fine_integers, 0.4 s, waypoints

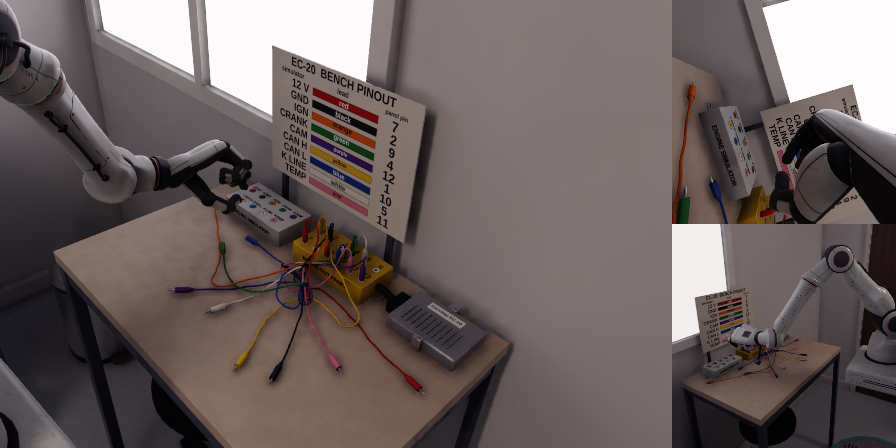R 733 218 133, 56 -49 -66, 83 33 45, 4, tips 24 48 155, 25 86 157, 9 62 105, -14 57 94, -30 56 85. Base. Camera 57 -570 778, 65 51 -57, 65 -76 6
73294,21816,13338,14552,17765,-367,436,2450,4793,15501,2512,8551,15675,910,6167,10488,-1415,5732,9370,-3015,5553,8457,0,0,0

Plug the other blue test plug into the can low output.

73601,21266,11972,19358,14818,1227,409,2443,4805,15500,2468,8567,15709,897,6207,10449,-1420,5732,9371,-3035,5561,8494,-1,-26,1
